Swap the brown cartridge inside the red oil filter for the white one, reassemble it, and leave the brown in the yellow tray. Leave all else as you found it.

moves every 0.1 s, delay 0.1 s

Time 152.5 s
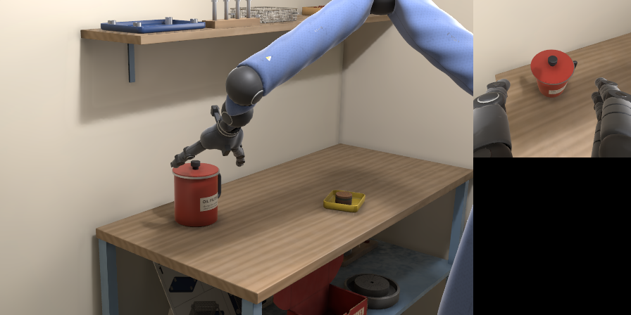C516 R481620675471567569592501538152t500408677i515591678m485591678e588507656

R505483486496500498500
R502493495
R500499499
hold
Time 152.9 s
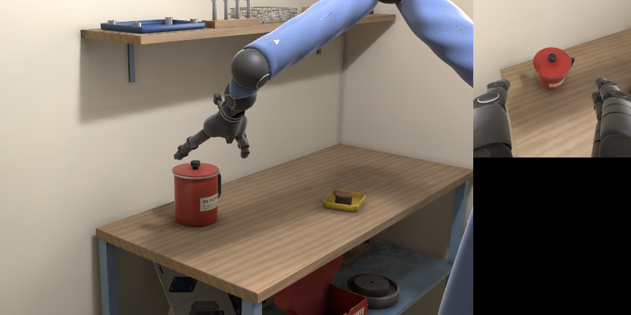C516 R483615670473570566592500538152t500408677i515591678m485591678e592500653

hold
hold
hold
R501498498
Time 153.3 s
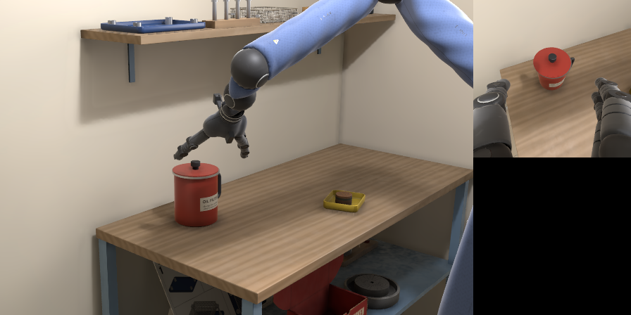C516 R483614670473570566592500538152t500408677i515591678m485591678e592500653

hold
hold
hold
hold
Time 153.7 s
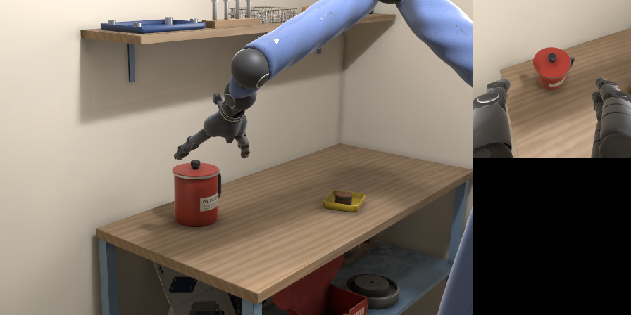C516 R483614670473570566592500538152t500408677i515591678m485591678e592500653

hold
hold
hold
hold
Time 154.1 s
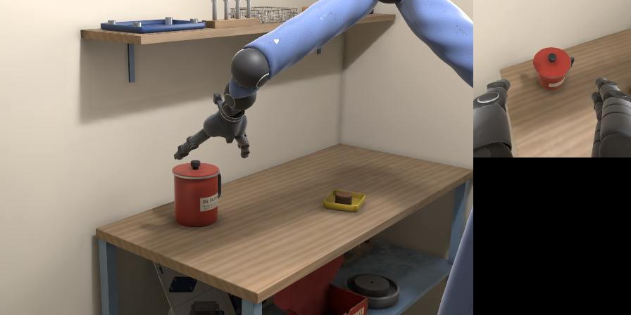C516 R483614670473570566592500538152t500408677i515591678m485591678e592500653

done
